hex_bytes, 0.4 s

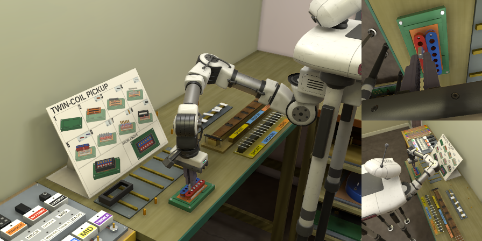R 54 826 1195, 10 98 15, -84 0 54, 7. Base. Camera 910, 1 45 89, 100 -3 0

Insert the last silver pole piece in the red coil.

8137FC83D80980C80FF18800800800
